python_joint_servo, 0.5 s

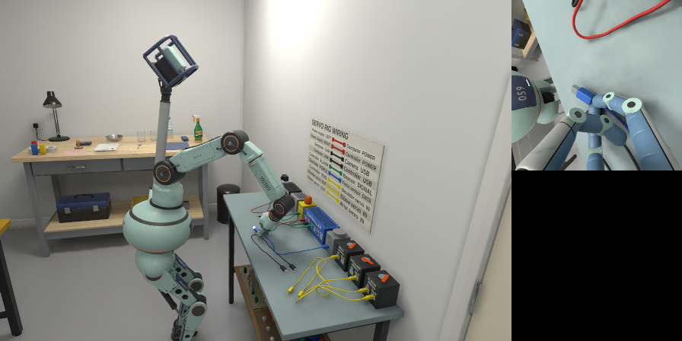R joints 34 49 86 -156 -73 -163, 383 -186 16, -24 56 -80, 32 -73 -61, 13, tips 0 28 101, 5 -1 141, -9 1 144. Torso joints 266. Base. Camera -18 -1521 795, 25 91 -32, 97 -26 3
arm.servo_j([0.599, 0.861, 1.503, -2.720, -1.271, -2.851])
arm.gripper.move(0.013)
arm.move_thumb(0.000, 0.028, 0.101)
arm.move_index(0.005, -0.001, 0.141)
arm.move_middle(-0.009, 0.001, 0.144)
torso.move(0.266)
base.move(0.000, 0.000, 0.000)

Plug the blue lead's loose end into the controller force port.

arm.gripper.move(0.015)
arm.move_thumb(0.000, 0.028, 0.102)
arm.move_index(-0.010, -0.004, 0.131)
arm.move_middle(0.007, -0.002, 0.135)
